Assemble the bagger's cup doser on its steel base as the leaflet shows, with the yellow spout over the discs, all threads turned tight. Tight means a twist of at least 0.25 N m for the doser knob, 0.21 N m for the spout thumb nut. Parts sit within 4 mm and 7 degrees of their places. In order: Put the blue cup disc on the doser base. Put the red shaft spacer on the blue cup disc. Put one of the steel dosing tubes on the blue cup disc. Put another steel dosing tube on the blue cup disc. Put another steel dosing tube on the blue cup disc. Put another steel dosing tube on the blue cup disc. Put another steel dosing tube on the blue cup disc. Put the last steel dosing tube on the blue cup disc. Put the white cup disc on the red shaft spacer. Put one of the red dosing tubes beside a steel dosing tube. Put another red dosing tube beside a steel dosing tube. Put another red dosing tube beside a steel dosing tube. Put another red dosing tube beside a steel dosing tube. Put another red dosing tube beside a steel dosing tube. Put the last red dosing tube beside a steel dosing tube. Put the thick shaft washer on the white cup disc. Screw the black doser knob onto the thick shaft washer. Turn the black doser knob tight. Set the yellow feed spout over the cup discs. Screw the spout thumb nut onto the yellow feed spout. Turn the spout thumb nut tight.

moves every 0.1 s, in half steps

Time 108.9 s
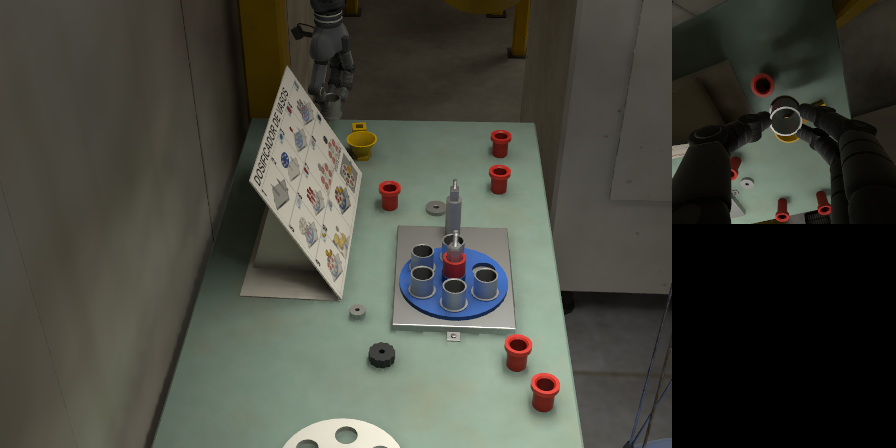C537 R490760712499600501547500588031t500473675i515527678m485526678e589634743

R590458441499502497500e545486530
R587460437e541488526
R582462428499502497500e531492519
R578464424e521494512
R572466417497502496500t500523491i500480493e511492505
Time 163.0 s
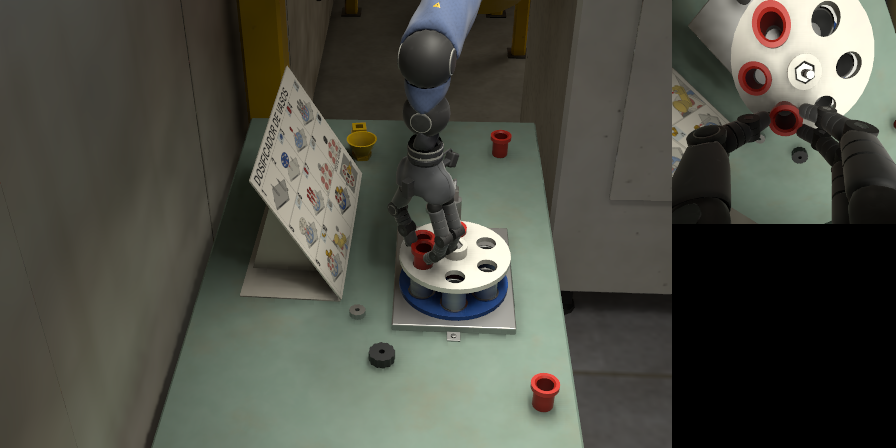C537 R529764584500600498569499428034t500471676i515528677m485528678e571633675

R501506498
R501506498
R502508496
R504508497
R503508499
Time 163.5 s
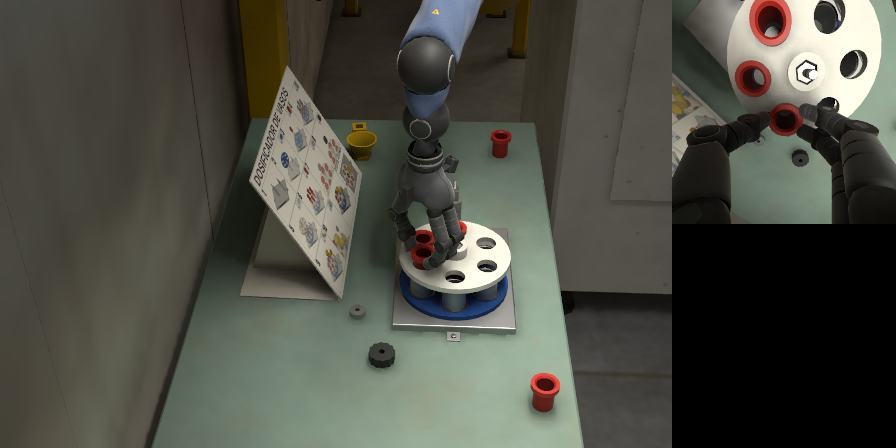C537 R529767584500600498569499428034t500471676i515528677m485528678e570635675

R501506498t500521493i500483495m500482495
R501506498
hold
R504500497
hold
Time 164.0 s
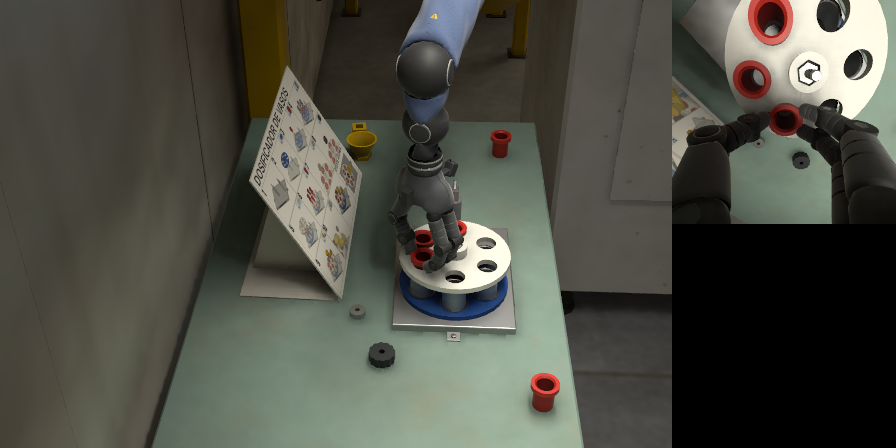C537 R529768584500600498569499428034t500471676i515528677m485528678e570636675

hold
R501498498500502500500t500519494i500486496m500485496
Rt500508497i500493498m500493498
R503496499500502500500t500499500i500501500m500501500
Rt500498500i500502500m500502500
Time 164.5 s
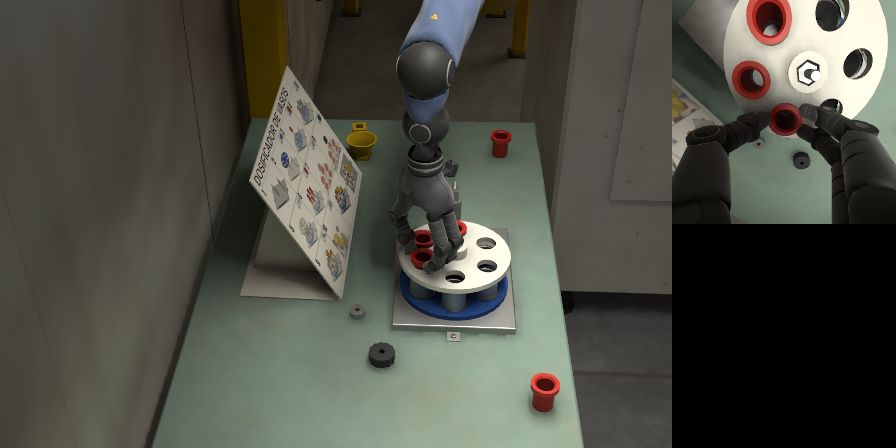C537 R529768584500600498568499427036t500470676i515529678m485528678e570636675

R502496496500502500500t500498500i500503500m500503500
R502494496t500497500i500504500m500504500
R503480493502500501500t500495500i500505500m500505500
R509466485e498478495
R528466460500504500500e491480482
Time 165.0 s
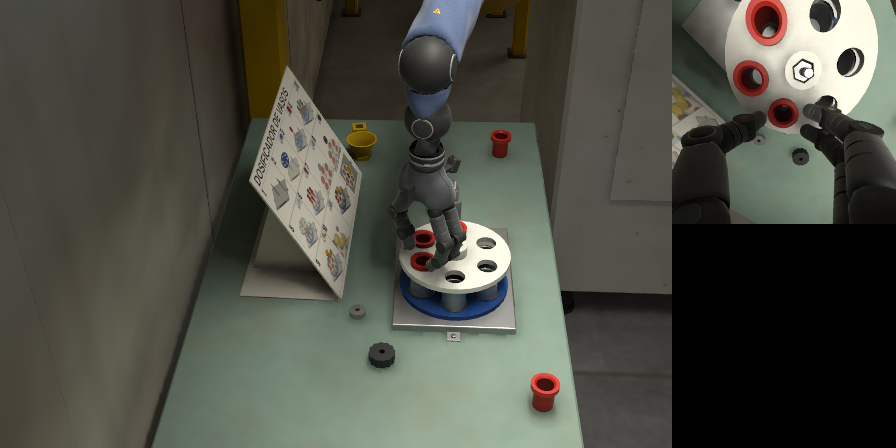C537 R530765583499600498568499427048t500464676i515534678m485534678e570634674

R546476435501510498500
R555486420501514498500
R557494412501516498500
R560502411501518498500
R561506412500518500500e464518435
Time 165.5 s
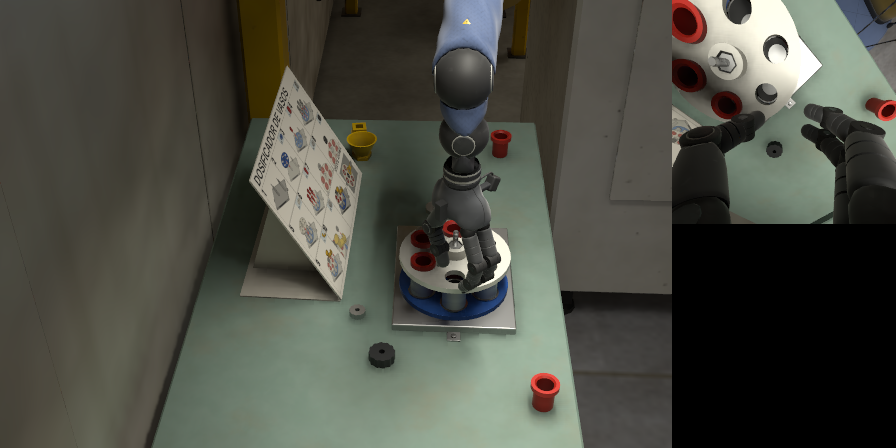C537 R544762562500600499557499418049t500463676i515535678m485535678e562635661

R561510414500516500500e465518433
R560510415501516498500e466526427
R561514414501516498500e467528425
R559516413500516500500
R559518413500516500500
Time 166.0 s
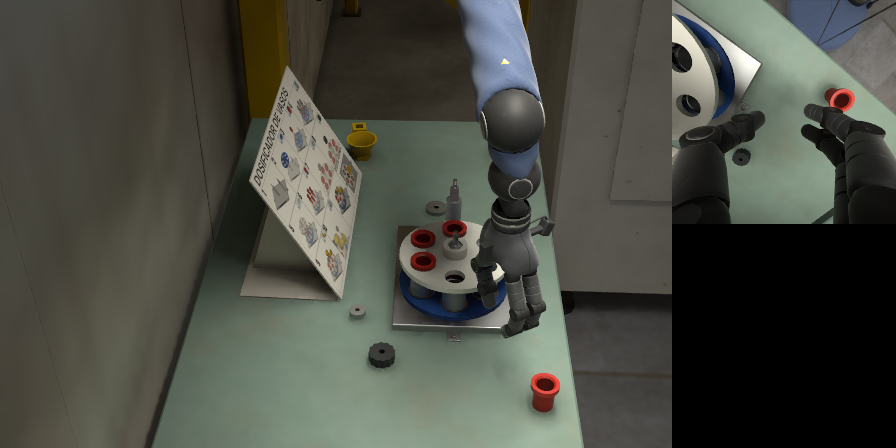C537 R560766539500600500544500410049t500463676i515535678m485535678e552641639

R558520414500516500500
R554522424501516498500e476520416
R547522434501514498500e483488410
R534520452e489490433
R520518472500502500500e495506469
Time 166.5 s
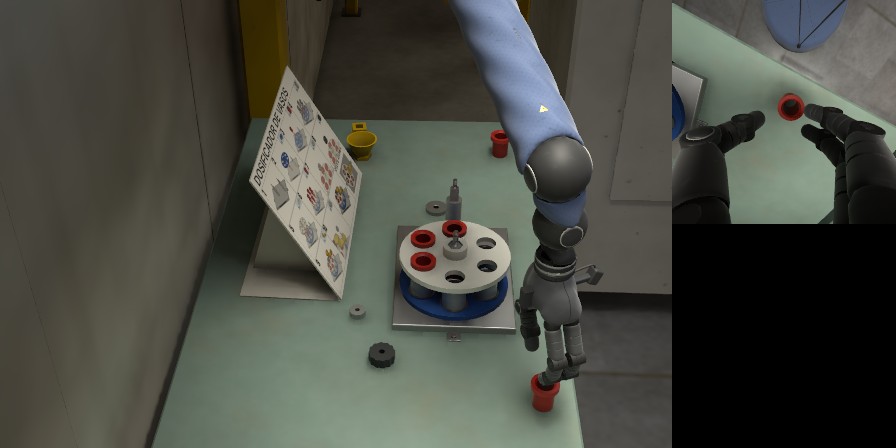C537 R573772520500600501532501405049t500463676i515535678m485535678e546643614

R510514487
R504510495
R501508498
R501506498
hold
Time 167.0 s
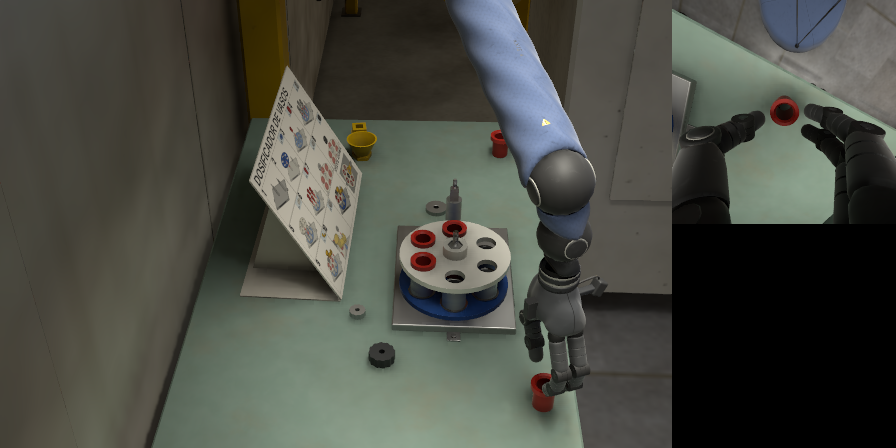C537 R574776518500600500532500405049t500463676i515535678m485535678e546646612

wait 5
R503500499
hold
hold
R501498498
hold
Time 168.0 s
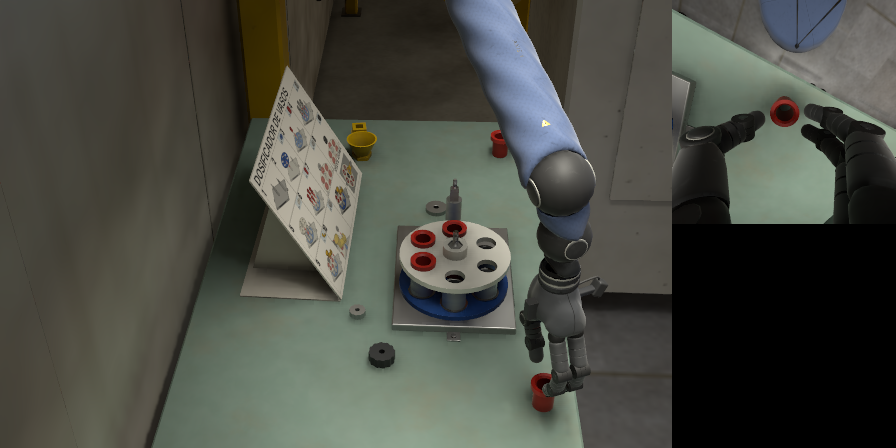C537 R574776518500600500532500405049t500463676i515535678m485535678e546646612

R501504498t500498500i500501500m500502500
R501516498
R499524497
R499524497i500501500
R501518498
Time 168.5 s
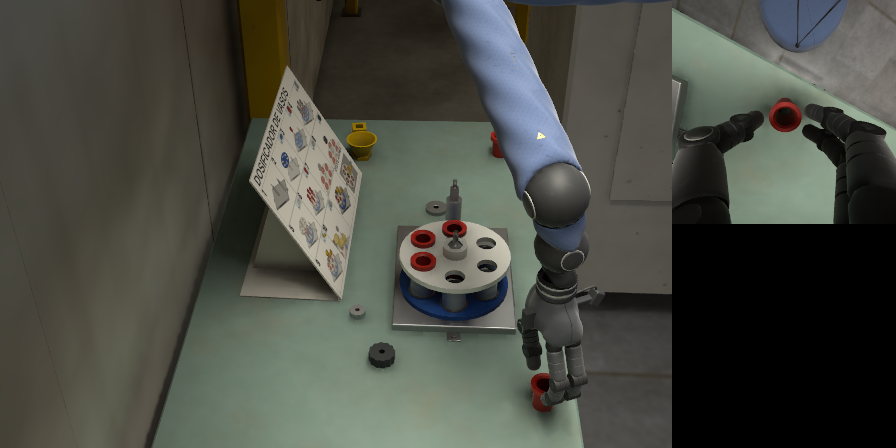C537 R573781518500600500532500405053t500462676i515536678m485537678e546650612

R504512497
R504508497
hold
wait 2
Rt500507500i500492500m500491500
R501498498t500511500i500489500m500489500
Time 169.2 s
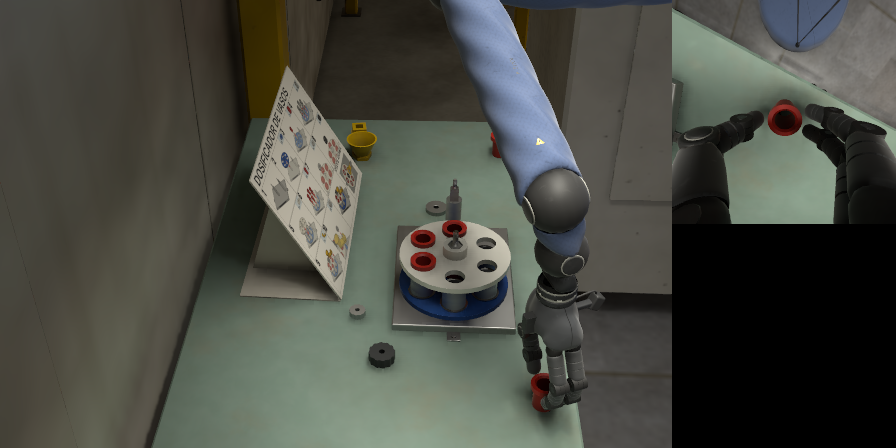C537 R574783518500600500532500405051t500463676i515536678m485536678e546652612

Rt500504501i500498501m500498500
Rt500506499i500495499m500495499
Rt500515495i500488496m500488496
Rt500525490i500480493m500479493
R502488501t500525491i500480494
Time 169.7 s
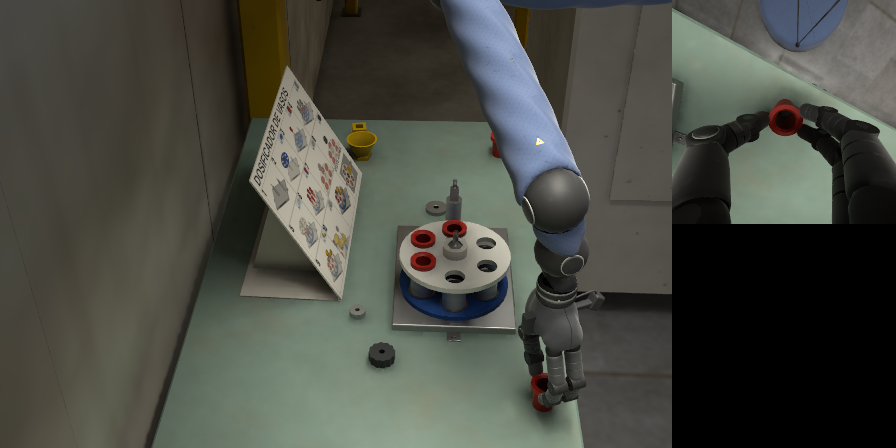C537 R573783518500600500532500405036t500470676i515529677m485528677e546652612

R499468506t500525491i500480494m500480494
R496452527499506502500e504460537
R492444556500512500500e512450570
R488444578500514500500e519450591
R484448590500516500500
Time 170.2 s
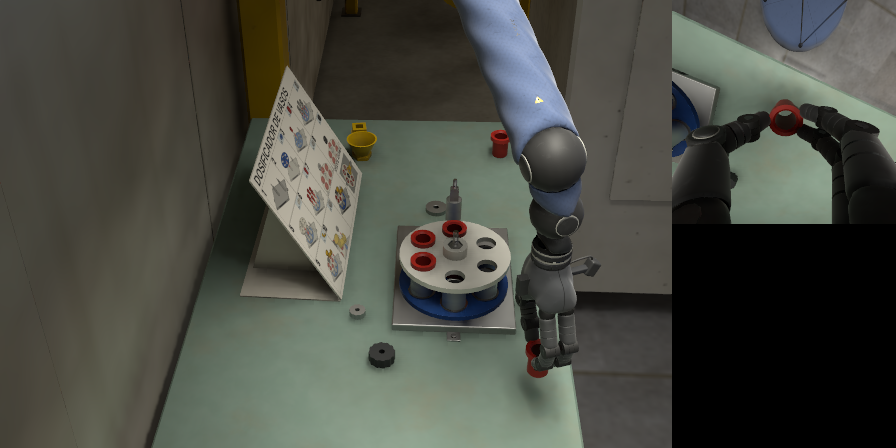C537 R571771530499600500525500403035t500471675i515529677m485528677e548641625

R484452594501516498500
R484456596501516498500
R484462596502516501500e545468612
R483464598502516501500e551464608
R483466598503516499500e556468610
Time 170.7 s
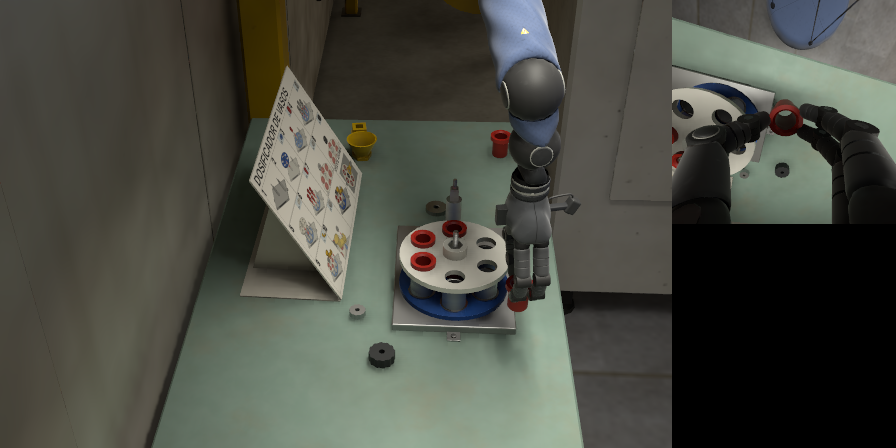C537 R567760557499600499510499400035t500471675i515529677m485528677e560631656

R482468600501516498500e563474605
R484474601501516498500e569480607
R483476602502516501500e572484600
R482484600502516501500e572492591
R483494593502514501500e569500583
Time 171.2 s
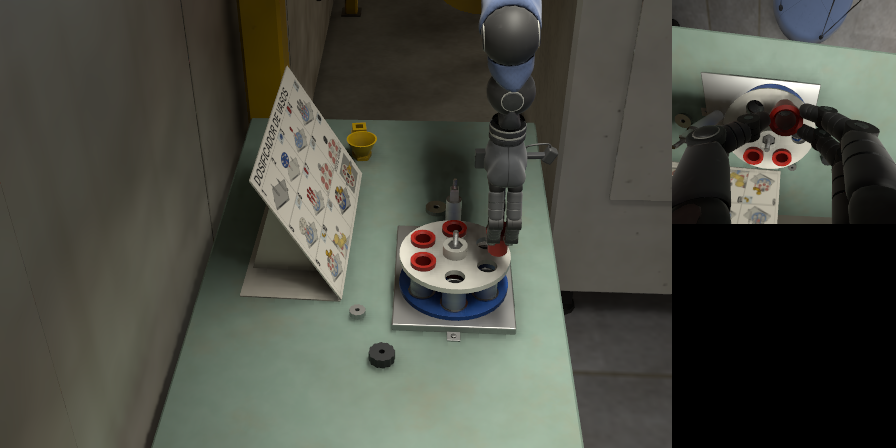C537 R561754586499600499494499400035t500471675i515529677m485528677e579625684

R487506574502512501500e553508560
R492518545
R495522520
R500518504
R503510499
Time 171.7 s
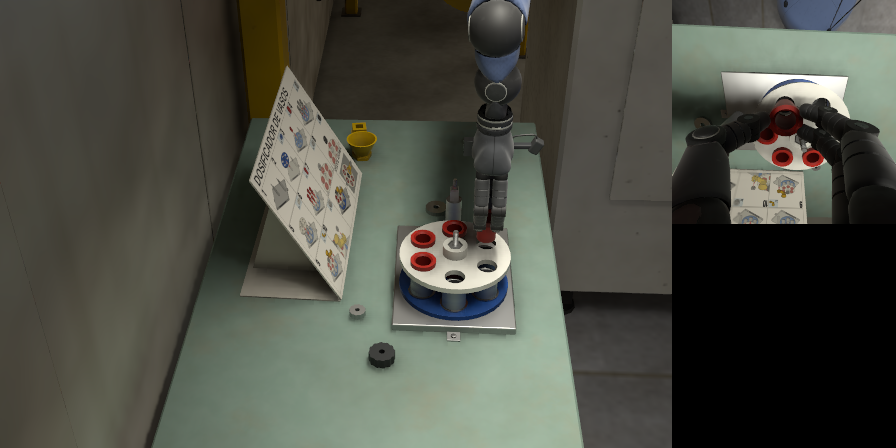C537 R559758598499600500489500401035t500471675i515529677m485528677e586628693

R504506497
hold
hold
hold
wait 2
R500498496
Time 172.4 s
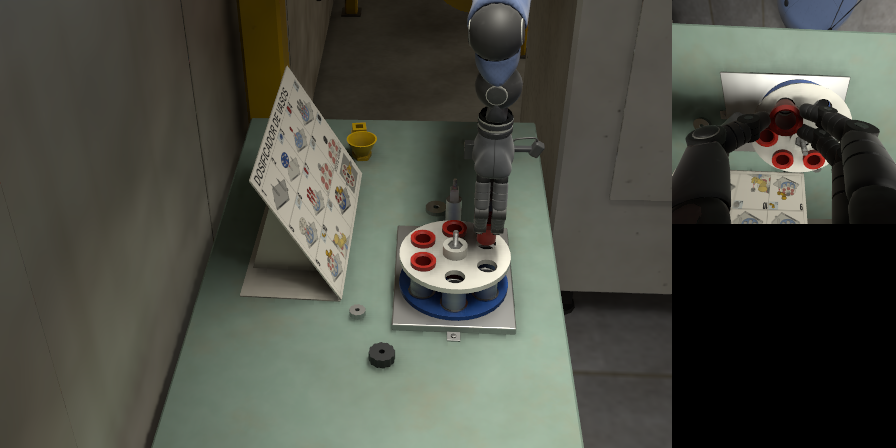C537 R559759598499600500489500401035t500471675i515529677m485528677e586629692

hold
R502496496
hold
hold
hold
R504500497498500499500
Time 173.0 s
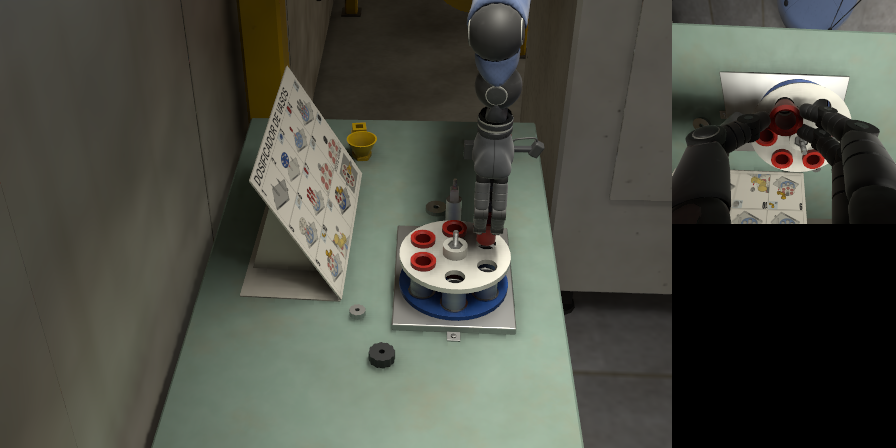C537 R559759598499600500489500401035t500471675i515529677m485528677e586629692

R505500498
R504502500
R503506499
R501508498
R501508498
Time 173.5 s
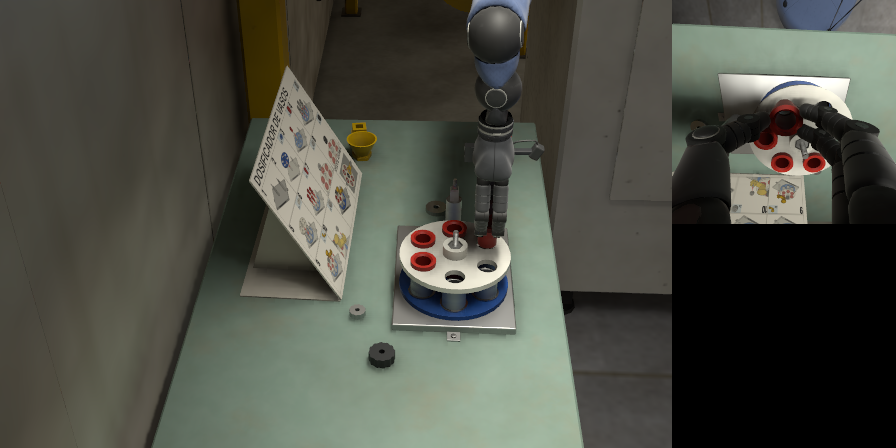C537 R559761598500600499489499401035t500471675i515529677m485528677e586631693

R501506498
R501506498
R504506497
R504508497
R502508496
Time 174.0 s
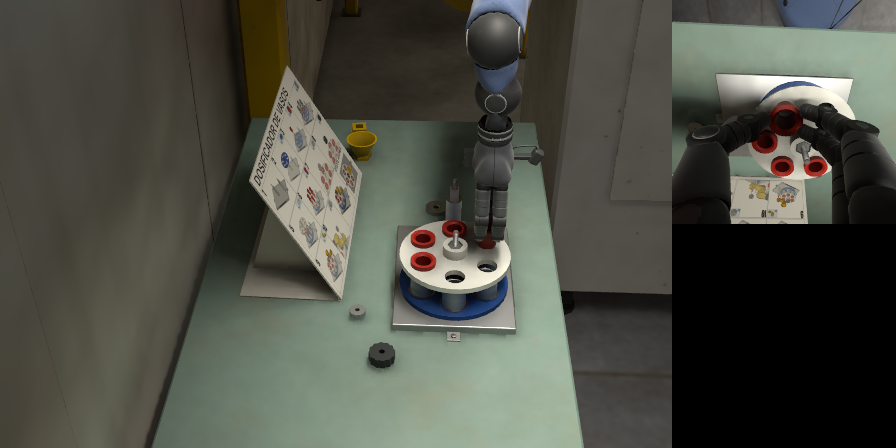C537 R559764598499600499489499401035t500471675i515529677m485528677e586633693

R501508498
R501506498
R501506498
R504508497
R504508497e504504506
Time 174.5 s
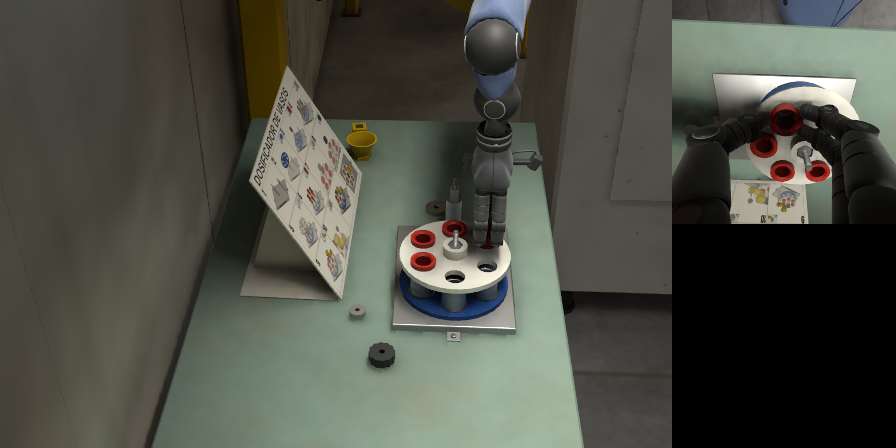C537 R559766598500600499489499401035t500471675i515529677m485528677e586635693

R501506498e503504504
R501506498e504506506
R502506496e501506503
R504504497
hold
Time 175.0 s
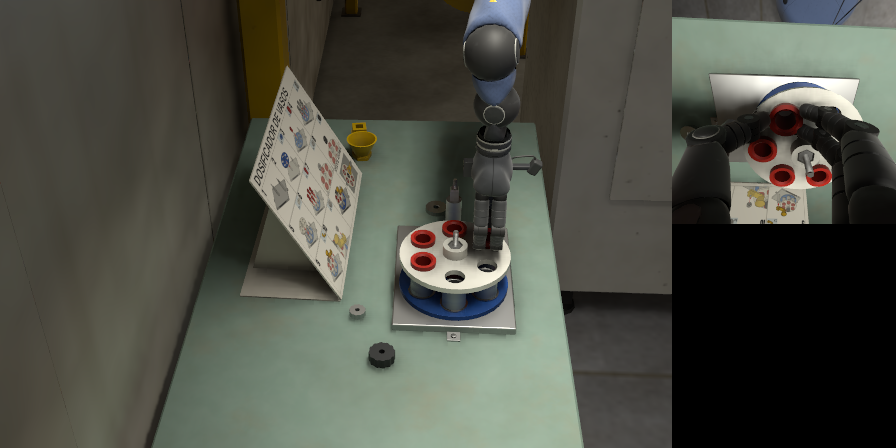C537 R559769598500600499489499401035t500471675i515529677m485528677e585635692

hold
hold
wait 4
R503496499500502500500t500513496i500490497m500490497
Rt500499500i500499500m500499500
R503496499500502500500t500499500i500501500m500501500
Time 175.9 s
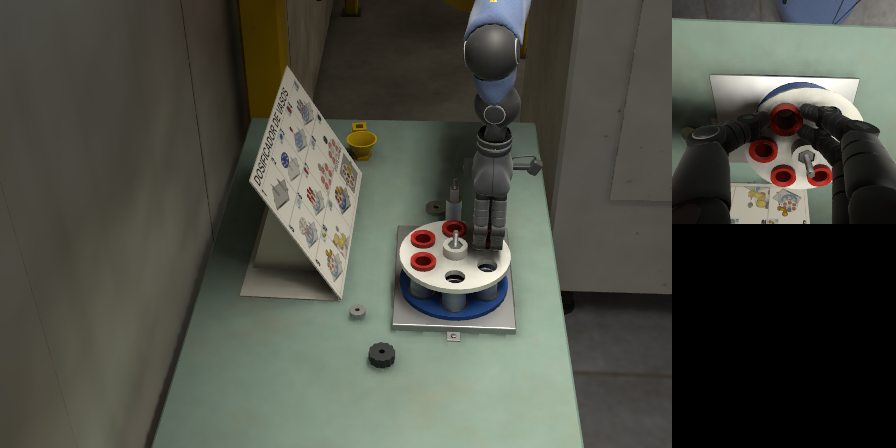C537 R559769598499600499488499401036t500470676i515529678m485529677e585635693

Rt500498500i500503500m500502500
R503498499500502500500t500497500i500504500m500504500
R503494499
R503480504500498500500
R505466513t500498500i500502500m500502500
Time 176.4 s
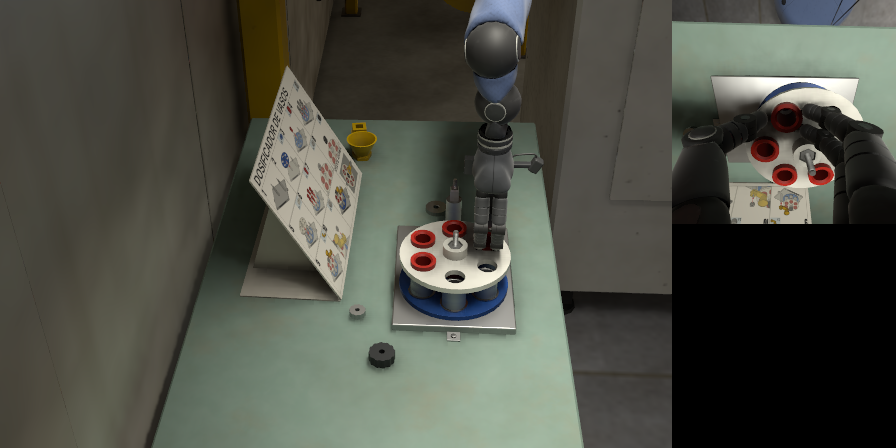C537 R560767599499600499488499401045t500466676i515533678m485533678e586635694

R509466546t500498500
R518476579500504500500e579486568
R525486598500508500500t500498501m500501500e593490575
R524492604501508498500
R522498603503508499500
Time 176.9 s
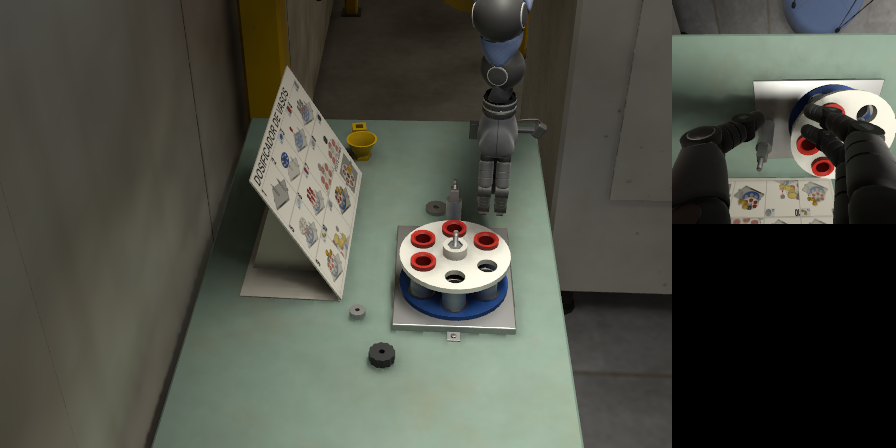C537 R564762620500600498484498401049t500464676i515535678m485535678e607631710

R520502602502508501500e604510565
R520504602502508501500e603508557
R522504603503508499500e603514553
R524506604503508499500e600518545
R524508604503508499500e600520541
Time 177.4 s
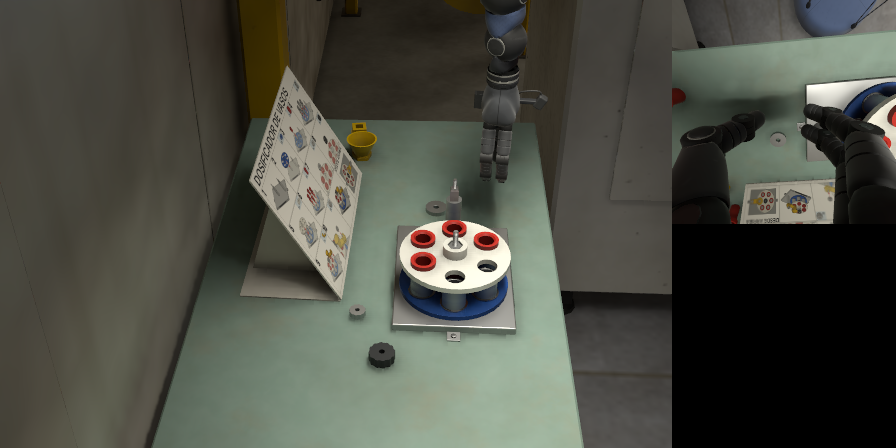C537 R570763650500600499476499403049t500463677i515535678m485535678e635634725

R522508603502508501500e600516536
R522510603502508501500e595518529
R522512603503508499500e586520523
R520514602503508499500e580524518
R521514601502508501500e579524515
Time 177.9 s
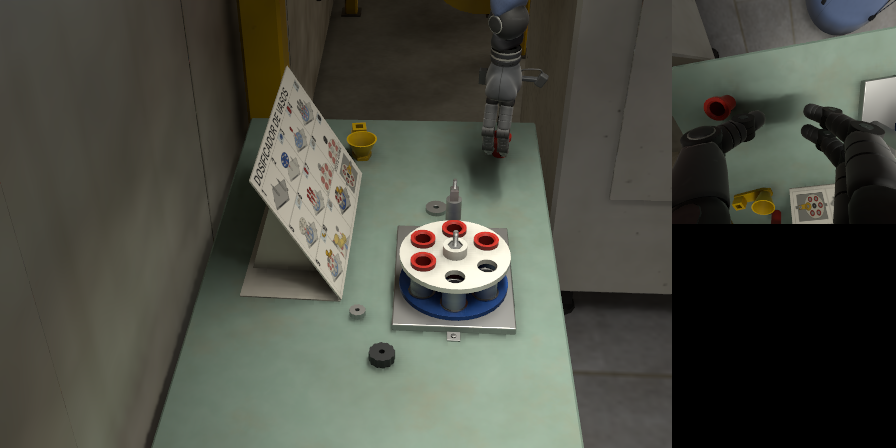C537 R576767679500600499469499405049t500463677i515535678m485535678e661639732

R523514601502508501500e575528513
R523516597502508501500e566528509
R521520587503506499500
R514518564
R508514539502502501500
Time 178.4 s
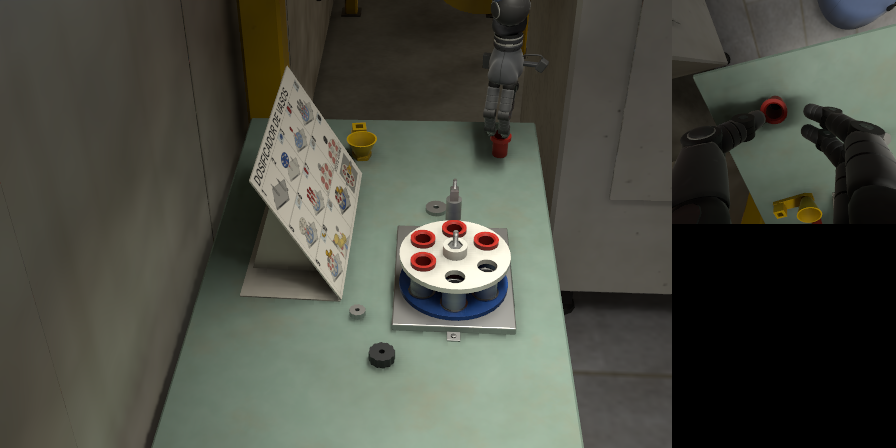C537 R581773704501600499464499407049t500463677i515535678m485535678e676645735

R505514518
R505512504
R503506499
R501502498
R501500498
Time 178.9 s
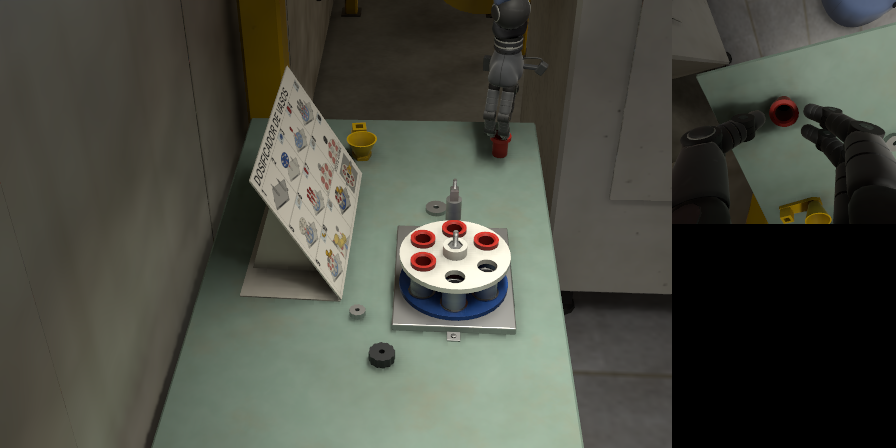C537 R582776707500600500463500407049t500463677i515535678m485535678e677646735

hold
hold
R502496496
hold
hold
R501496498
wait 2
R501508498t500498500i500502500m500502500
R500520500
